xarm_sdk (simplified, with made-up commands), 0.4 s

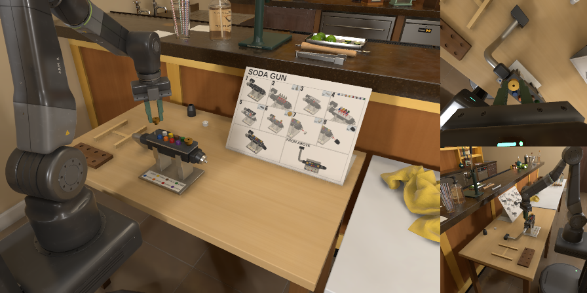R 439 33 959, 1 0 -100, 77 -64 0, 23. Base. Camera -220 -609 1416, 72 44 -54, 51 -86 -2
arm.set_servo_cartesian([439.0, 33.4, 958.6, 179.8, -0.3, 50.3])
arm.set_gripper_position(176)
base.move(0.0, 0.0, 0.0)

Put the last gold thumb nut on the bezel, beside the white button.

arm.set_servo_cartesian([419.6, 27.8, 946.6, 180.2, -0.1, 57.4])
arm.set_gripper_position(3)
base.move(0.0, -0.1, 0.0)
